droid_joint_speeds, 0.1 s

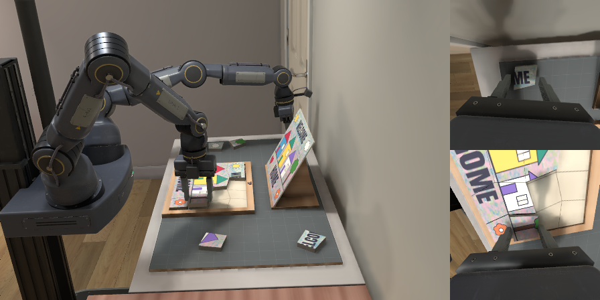R joints 5 35 20 114 -46 46 -34, 412 -146 50, 0 0 -100, 99 -14 0, 57. L joints 7 75 -5 18 -12 76 -16, 728 301 48, 15 -2 -99, -16 -99 0, 60. Torso joints 507. Base. Camera 535 -1330 697, -3 92 -39, 100 1 -6

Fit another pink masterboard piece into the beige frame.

[-0.04, 0.02, -0.02, 0.05, -0.03, -0.05, 0.08, 0.51, 0.00, 0.00, 0.00, 0.00, 0.00, 0.00, 0.00, 0.45, 0.000, 0.000, 0.000, 0.00]
